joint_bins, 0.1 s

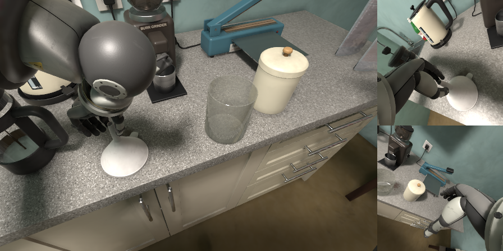R joints 38 94 32 117 -80 101 -151, 427 -391 357, 0 0 -100, 100 0 0, 81, tips 13 -10 103, 18 89 104, 3 90 105, -11 90 102, -24 88 86. L joints 138 24 -117 131 -95 95 -28, 482 94 105, 0 0 -100, -63 -77 0, 20, tips 13 -22 104, 18 -55 105, 3 -55 105, -10 -55 102, -23 -57 92. Torso joints 206. Camera 227 -13 389, 64 -10 -76, -16 -99 0

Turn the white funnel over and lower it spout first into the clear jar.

128 128 128 128 128 128 128 255 128 128 128 128 128 128 128 128 128 128 128 128 128 128 128 127 128 127 128 127 128 128 36 128 128 128 128 130 128 128 129 128 128 130 128 128 129 128 128
